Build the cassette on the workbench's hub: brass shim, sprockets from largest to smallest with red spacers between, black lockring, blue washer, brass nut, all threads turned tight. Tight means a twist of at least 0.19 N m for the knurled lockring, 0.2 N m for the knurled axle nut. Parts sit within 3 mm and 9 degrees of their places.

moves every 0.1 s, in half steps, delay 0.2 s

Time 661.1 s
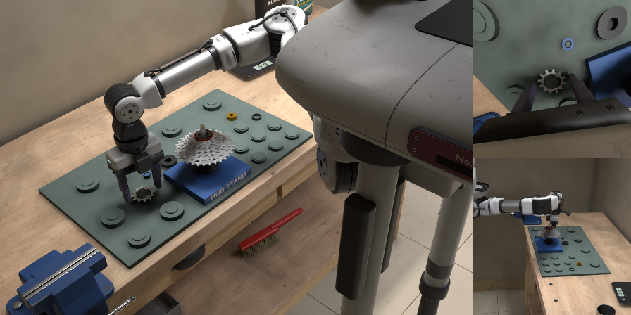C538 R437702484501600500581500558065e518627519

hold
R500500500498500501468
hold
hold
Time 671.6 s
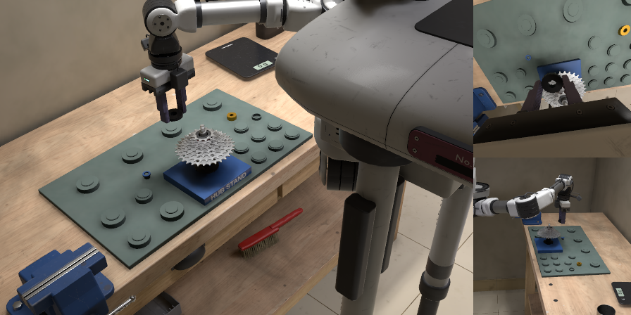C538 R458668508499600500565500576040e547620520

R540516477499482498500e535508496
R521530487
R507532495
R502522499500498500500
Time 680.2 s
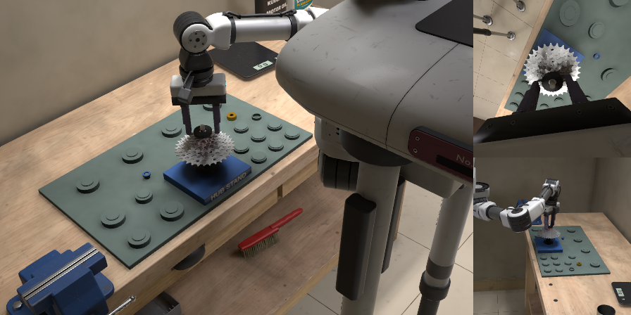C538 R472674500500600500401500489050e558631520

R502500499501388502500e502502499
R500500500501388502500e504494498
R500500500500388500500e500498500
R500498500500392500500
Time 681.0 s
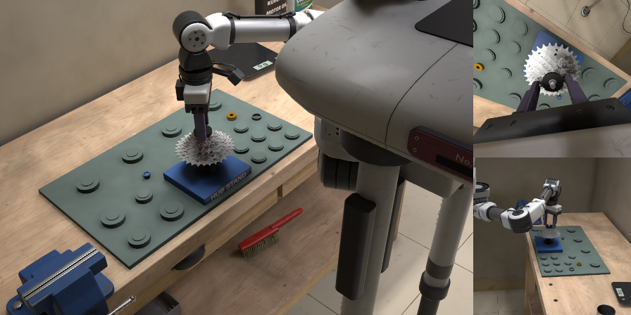C538 R472674500500600500499500400050e558633521

R500500500500500500471
hold
hold
hold
hold
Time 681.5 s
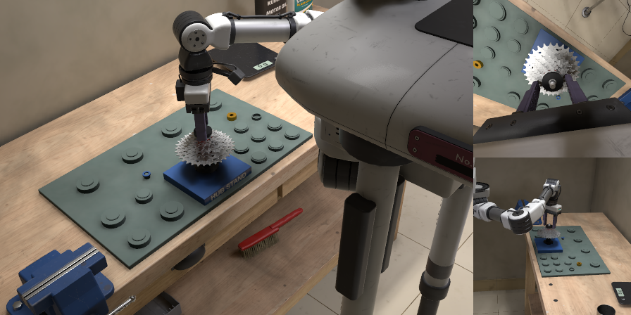C538 R472674500500600500500500400050e558634521

hold
R501502502500504500500
R501502502502538499500e506484498
R501502502502580499500
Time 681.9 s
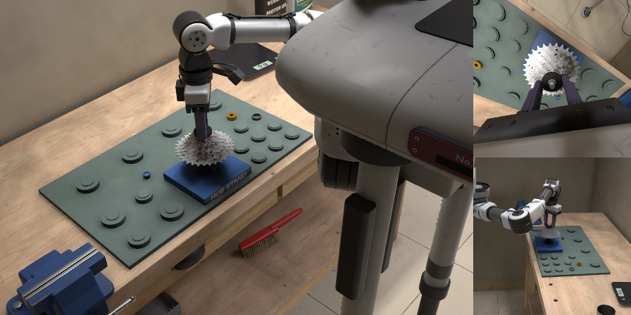C538 R472674500500600499500499400039e558634521

R501502502499604498500e506466493
R501502502499612498500
R501502502499612498500e505462491
R501502502499612498500
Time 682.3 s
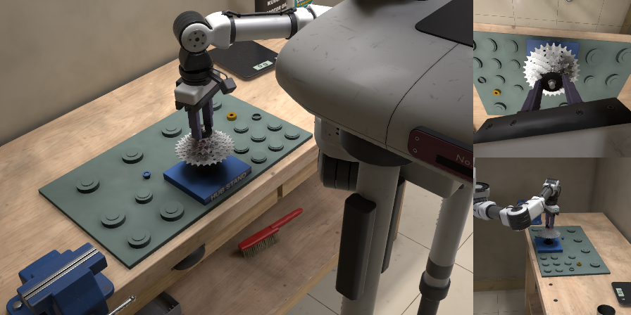C538 R472674500500600500445500416039e559630520

R501502502500612500500e507466491
R501502502500612500500e506462489
R501502502499612498500
R501502502499614498500e503458486
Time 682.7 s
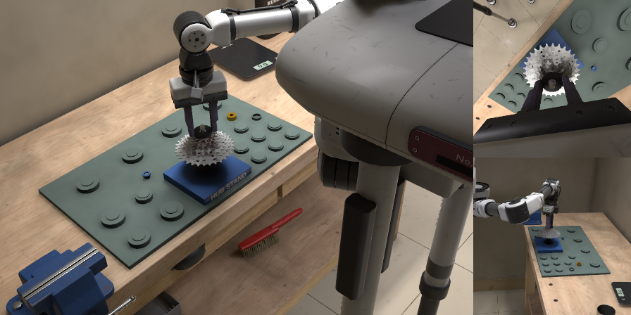C538 R472674500500600500402500482039e560623518

R501502502499614498500e502468488
R501502502499612498500e501492497
R501502502499612498500
R501502502499612498500e496504502
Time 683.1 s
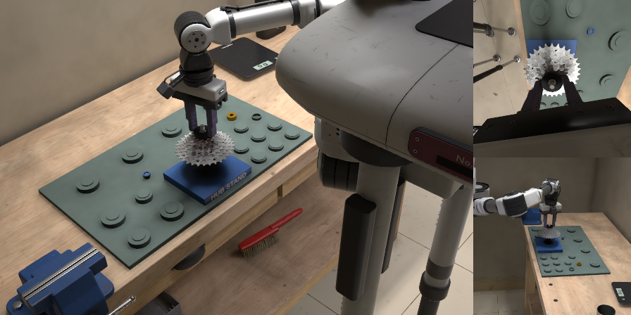C538 R472674500500600500420500560039e561615516

R499502503499612498500
R499502503499612498500e497506503
R499502503497612499500
R499502503497612499500e500498500
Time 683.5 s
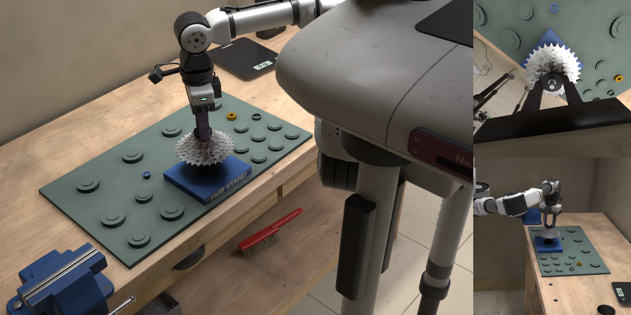C538 R472674500500600501499499600039e561615516

R499502503500612500500e501506502
R499502503500612500500
R499502503498614501500e501506502
R499502503500614500500
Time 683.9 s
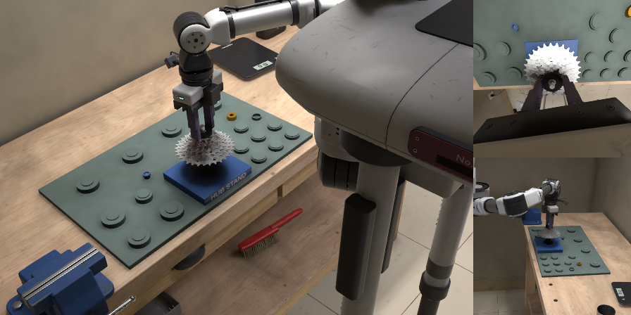C538 R472674500500600500564500577039e561615516

R499502503500612500500e501506502
R499502503500612500500e503504501
R499502503500612500500e502500499
R499502503500612500500e500500500
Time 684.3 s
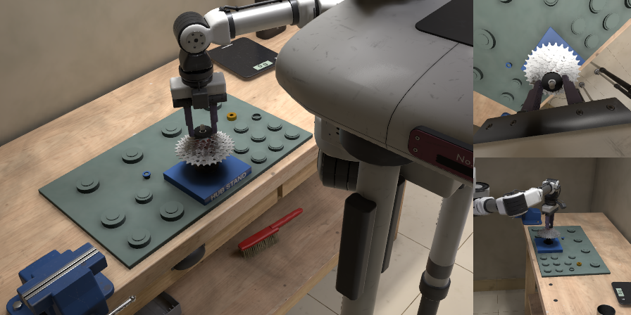C538 R472674500500600500600500505039e561615516

R501502502500612500500
R501502502500610500500
R499502503500576500500
R499502503500532500500
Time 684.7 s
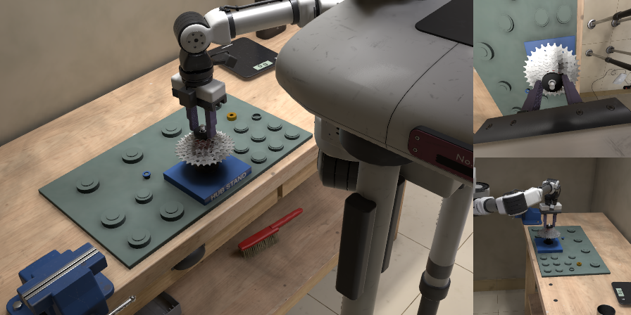C538 R472674500500600500572500431039e561614515

hold
hold
R500500500
hold
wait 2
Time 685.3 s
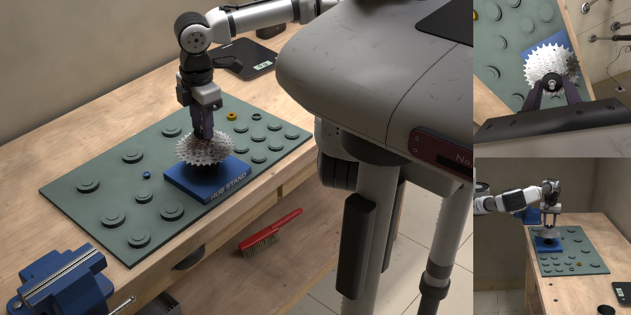C538 R472674500500600500554500416039e561611514

R500500500500500500511
hold
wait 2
R500500500500490500500
R500502500500450500500
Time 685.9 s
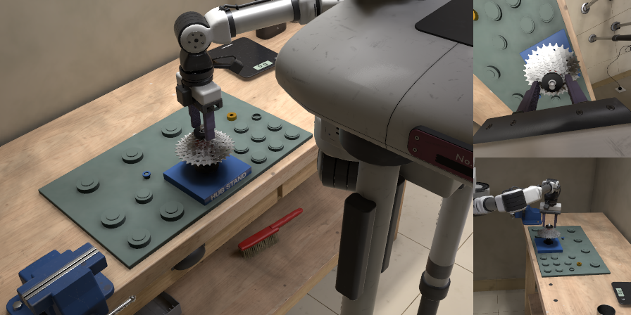C538 R472674500500600500554500416050e561611514

R498502501500410500500
R499502503500392500500e497538514
R500500500500390500500
R500500500501390502500
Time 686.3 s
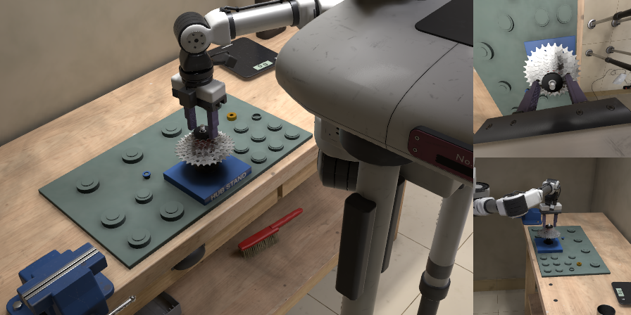C538 R472674500500600500585500447050e561616516

R500500500501390502500e498536510
R500500500502388499500
R500500500502388499500
R500500500500390500500e497532508
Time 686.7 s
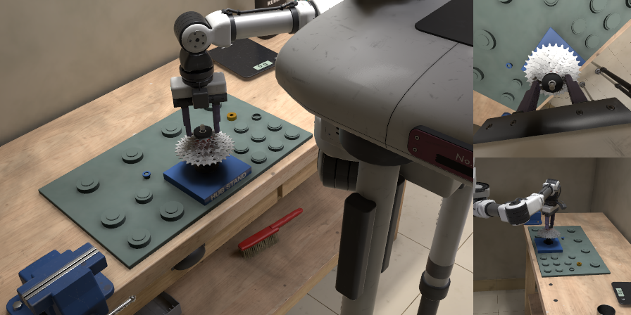C538 R472674501500600500597500525050e560624518

R500500500501390502500
R500500500501388502500e491524504
R499500498500388500500e500496500
R500500500502390499500e497490499
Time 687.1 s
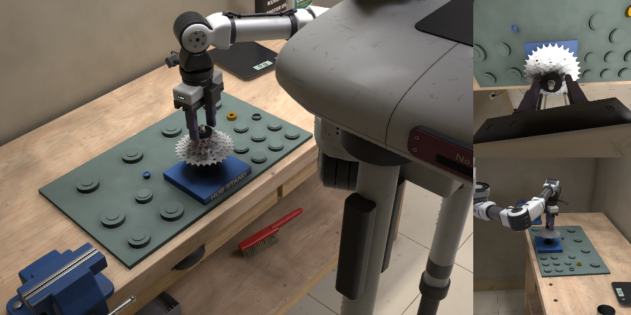C538 R472674500500600500548500588050e559631520

R500500500503390501500e498504501
R500500500501388502500e504496498
R500500500500388500500e502494499
R500500500500390500500
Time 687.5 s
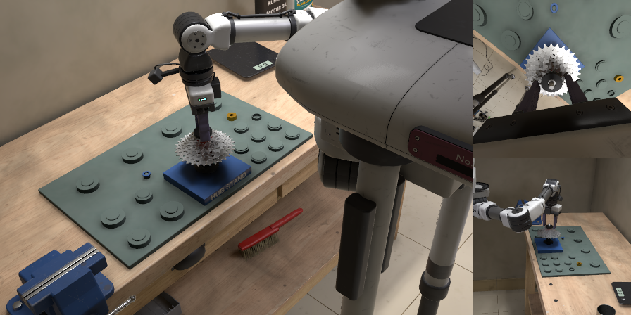C538 R472674500500600500469500595050e558631520

R500500500501390502500e500502500
R501500502501390502500e503486497
R500500500503390501500
R499500498500388500500e500496500
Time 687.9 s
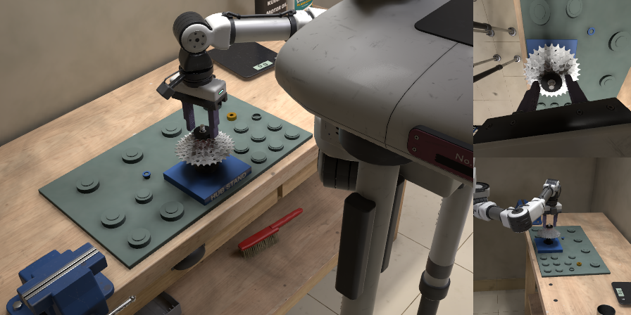C538 R472674501500600500409500542050e558632520

R500502500500388500500e501488497
R501500502501390502500
R500500500501390502500e501510502
R500500500501388502500e501488497
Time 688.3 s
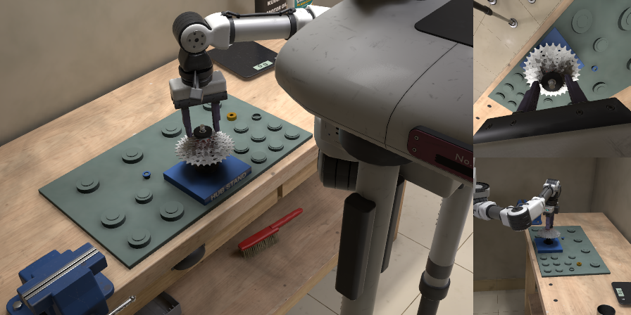C538 R472674500500600500407500463050e559630520

R500500500503388501500
R500500500501390502500e497522503
R500500500500400500500
R500500500500438500500
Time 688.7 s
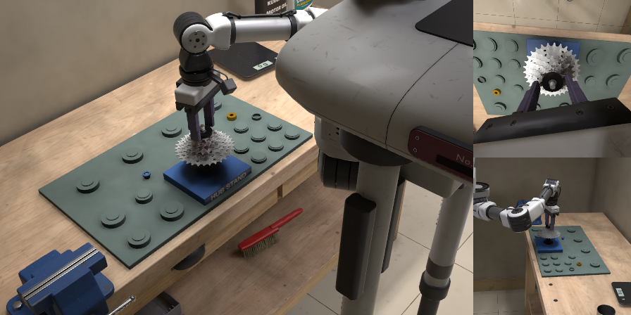C538 R472674500500600500464500407050e559632520

hold
hold
hold
hold
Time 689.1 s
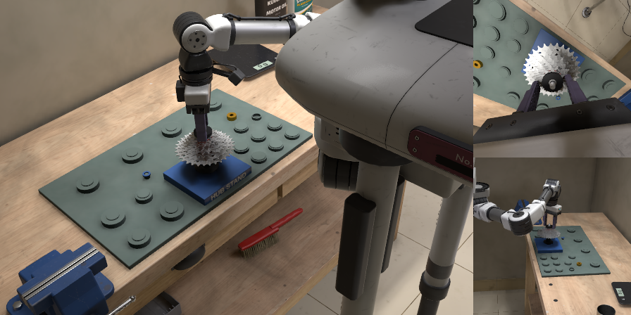C538 R472674500500600500500500400050e558635521

hold
hold
R498500501
hold
hold
R500500500500500500471
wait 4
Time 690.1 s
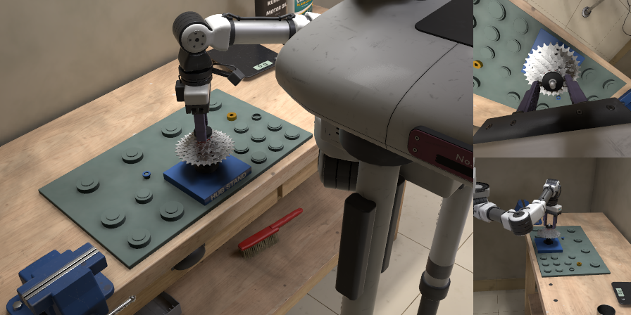C538 R472674500500600500500500400050e557635521

hold
hold
R501500502502528499500e506482498
R501500502502572499500
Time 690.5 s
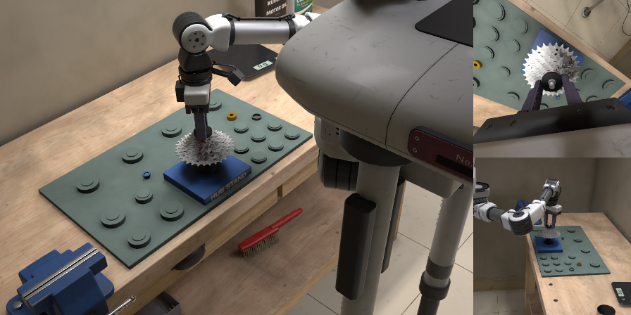C538 R472674500500600499500499400039e557636521

R501500502499602498500e507470495
R501500502499610498500
R500500500499612498500e506466493
R500500500499612498500
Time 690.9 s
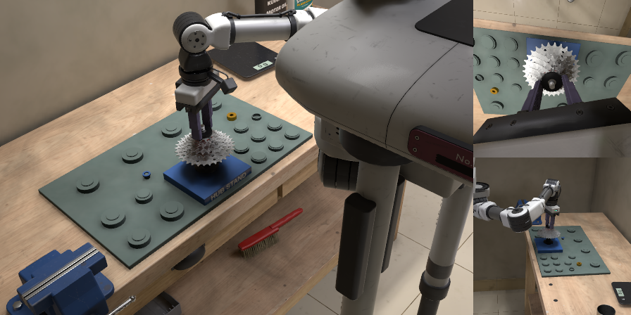C538 R472674500500600500448500414039e558632520

R500500500499610498500e505462491
R500500500499610498500
R500500500499612498500e502462490
R498500501499612498500e502460488
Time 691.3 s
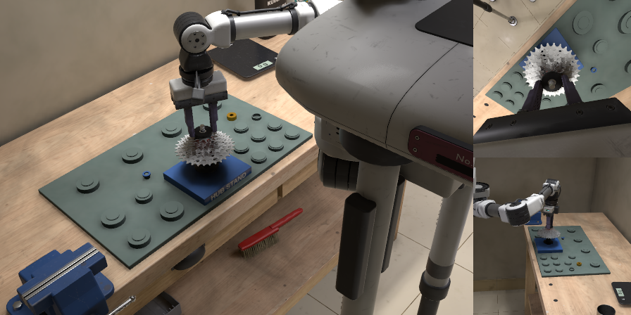C538 R472674500500600500402500479039e560625519

R497502499499610498500e499458487
R497502499499610498500
R497502499497610499500e499492498
R498502501497612499500
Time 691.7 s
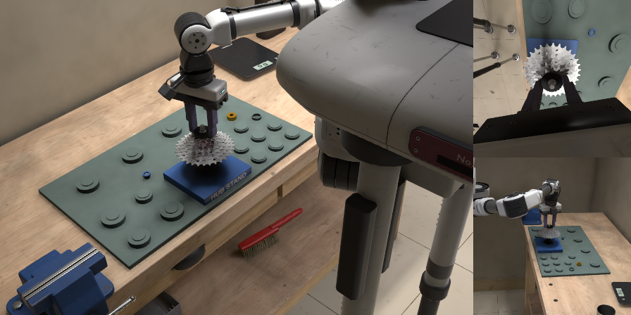C538 R472674500500600501418499557039e561616516

R496502502497612499500e495508504
R496502500497612499500
R496502502497610499500e497508503
R496502502498610501500e499508503
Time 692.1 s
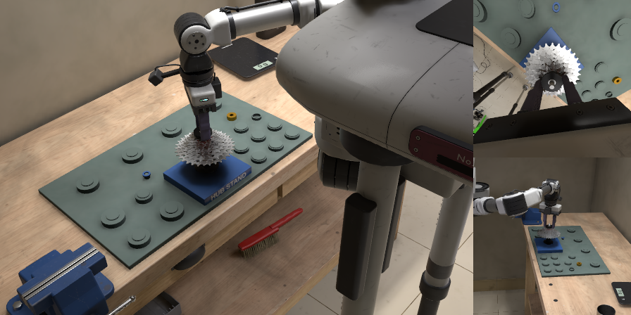C538 R472674500500600501485499599039e561614516

R496502502498612501500
R496502502498612501500e501506502
R496502502498612501500
R497502503498610501500e502512504
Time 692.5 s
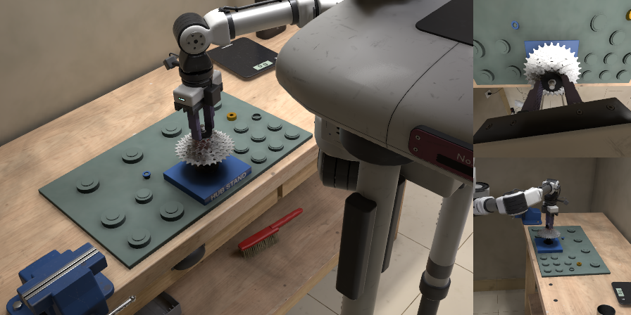C538 R472675500501600500562499579039e560614516

R497502503500610500500e501506502
R497502503500612500500
R497502503500612500500e503502501
R497502503500612500500
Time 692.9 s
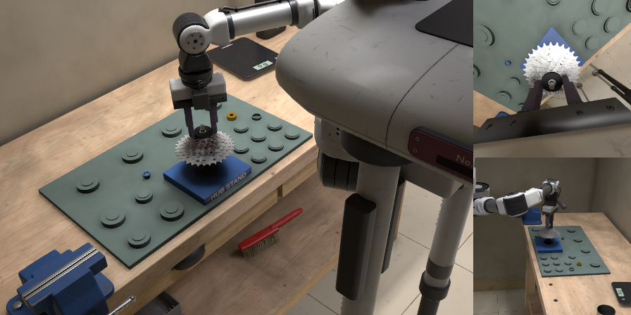C538 R472675500501600500600499510039e560615516

R499502503500610500500
R499502503500610500500e501492497
R499502503500584500500e499508503
R499502503500540500500
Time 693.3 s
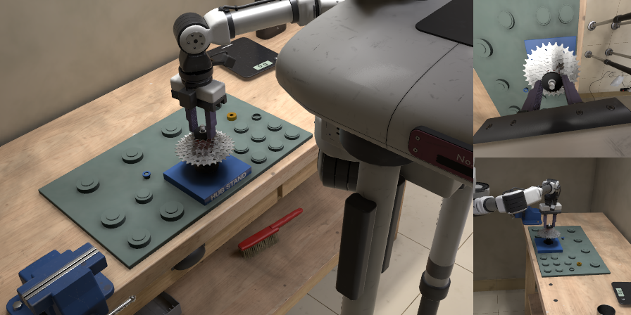C538 R472675500500600500575500434039e560612515

hold
hold
R499502503500498500511
hold
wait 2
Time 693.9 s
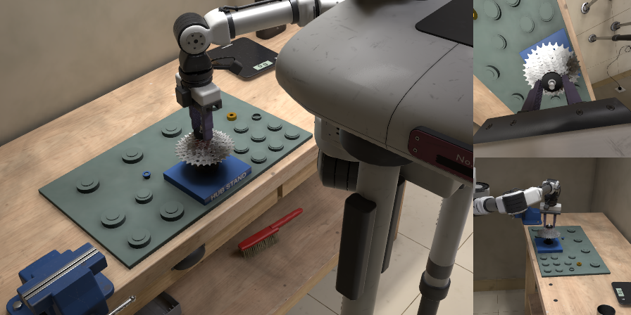C538 R472675500500600500554500416039e561613515

hold
R502498499500500500500
R502498499500490500500
R500500500500450500500
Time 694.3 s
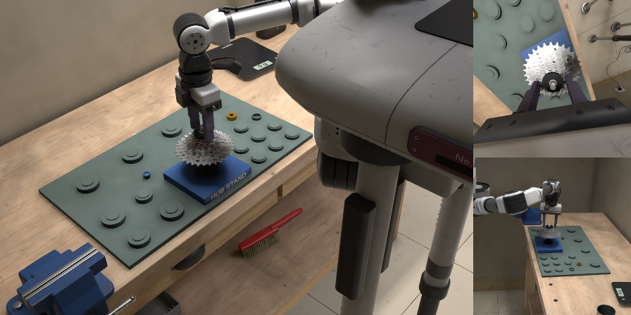C538 R472675500500600500554500416050e561613515

R500502500500410500500
R500502500500392500500e496536512
R500500500501390502500
R500498500501390502500
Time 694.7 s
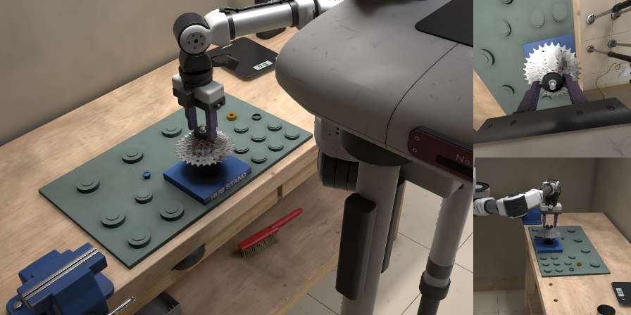C538 R472675500500600500579500439050e560617517

R500500500500388500500e493534509
R498502501502388499500
R500500500503388501500
R500500500501390502500e496530506
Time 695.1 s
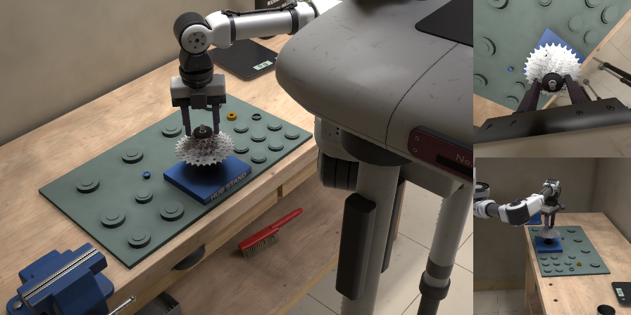C538 R472675500500600500599500516050e560625519

R500500500500390500500
R500500500502388499500e496504502
R500500500503388501500e501488497
R500500500500390500500
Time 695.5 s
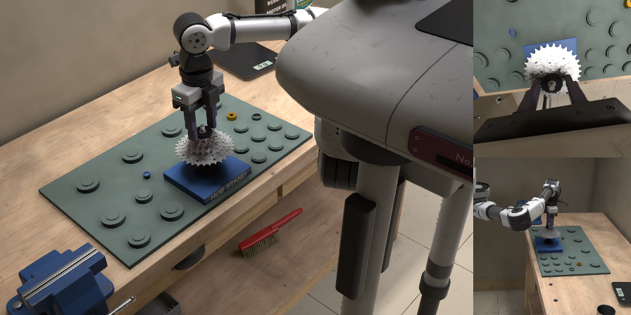C538 R472675500500600500556500583050e558632520

R500500500500390500500e496508502
R500502500500388500500e499490498
R500500500501388502500e502498499
R500498500501390502500e499516503
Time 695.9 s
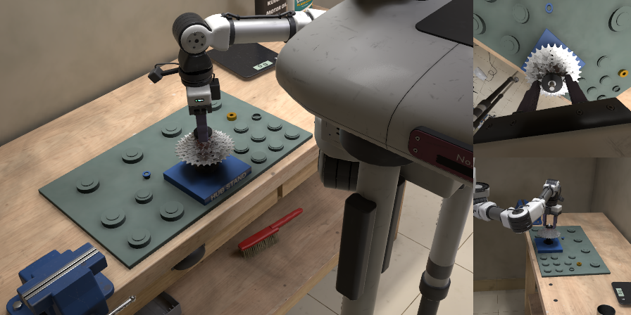C538 R472675500500600500478500597050e558632521

R500500500501390502500e499494498
R500500500502388499500e502490499
R502500499503388501500e498506501
R500500500501388502500e504494498
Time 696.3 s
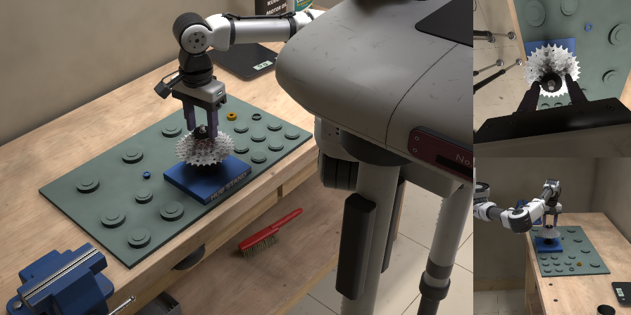C538 R472675500500600500414500551050e558632520

R501500502500390500500e504490498
R500500500500390500500
R499500498501388502500e497500499
R498500501501388502500e501488497
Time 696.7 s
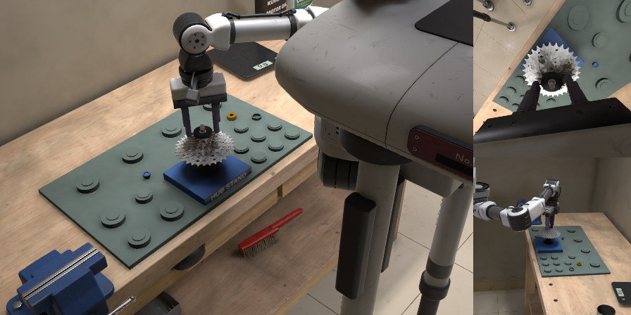C538 R472675501500600500404500471050e559631520

R501500502501390502500
R500500500500390500500e493526505
R500502500502398499500
R500500500500438500500e496510502
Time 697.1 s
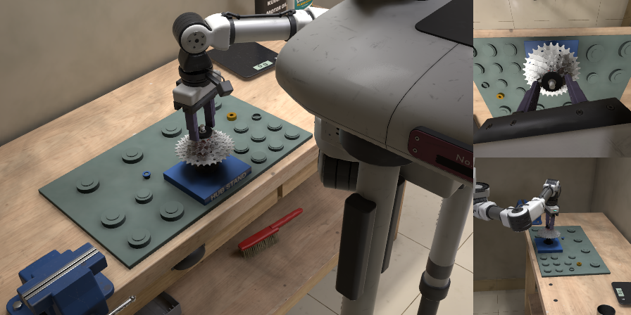C538 R472675500500600500455500411050e558632520

R502500499500478500500
hold
R500500500
R500500500500502500471
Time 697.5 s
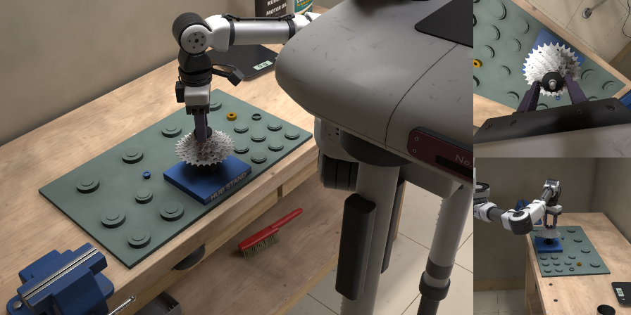C538 R472675500500600500502500400050e557635521

hold
R500500500
hold
hold
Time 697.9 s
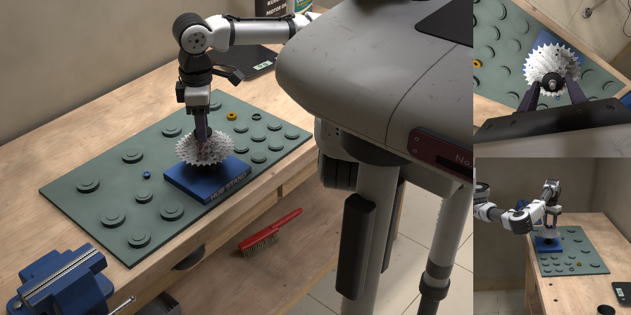C538 R472675500500600500502500400039e557635521

hold
R498500501500510500500
R499500503500550500500
R499500503500590500500e507478497
R499500503500608500500
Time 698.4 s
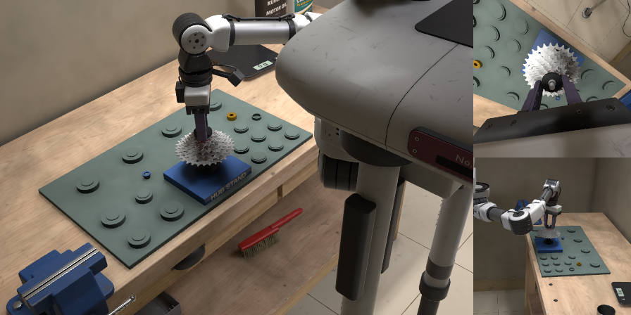C538 R472675500500600500499500400039e557635521

R498500501500612500500e508466494
R498500501500614500500
R498500501500614500500e508464492
R498500501499612498500
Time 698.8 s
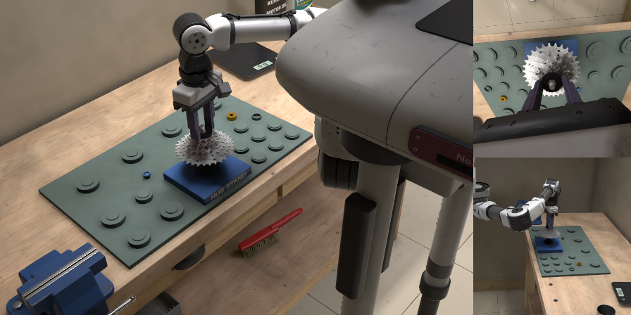C538 R472675500500600500434500425039e559630520

R498500501497612499500e504462490
R498500501498612501500
R498500501500612500500e504460488
R498500501499612498500
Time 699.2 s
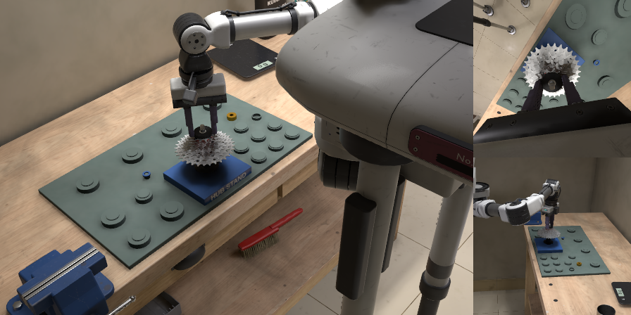C538 R472675500500600500400500497039e560623518

R498500501499614498500e499458487
R498500501499614498500e498486496
R498500501499612498500
R498500501497612499500e498502501
